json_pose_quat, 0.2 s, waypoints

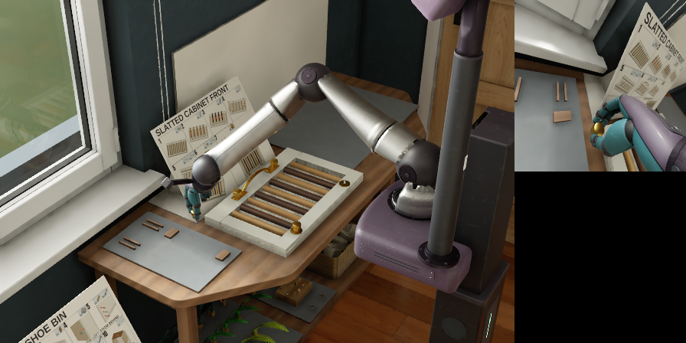R 672 93 78, 0 0 -100, 79 -62 0, 18, tips 15 29 124, 24 62 125, 6 63 125, -10 40 59, -21 41 54. Base. Camera -481 1453 1382, 47 -69 -55, -83 -56 -1
{"arm": {"position": [0.672, 0.093, 0.078], "rotation": [0.000, -0.899, -0.437, -0.002], "gripper": 0.018, "thumb": [0.015, 0.029, 0.124], "index": [0.024, 0.062, 0.125], "middle": [0.006, 0.063, 0.125], "ring": [-0.010, 0.040, 0.059], "little": [-0.021, 0.041, 0.054]}, "base": [0.000, 0.000, 0.000]}

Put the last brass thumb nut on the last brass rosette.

{"arm": {"position": [0.643, 0.046, 0.080], "rotation": [0.001, -0.852, -0.523, 0.000], "gripper": 0.003, "thumb": [0.017, 0.042, 0.121], "index": [0.023, 0.056, 0.124], "middle": [0.006, 0.057, 0.123], "ring": [-0.010, 0.040, 0.058], "little": [-0.021, 0.041, 0.053]}}
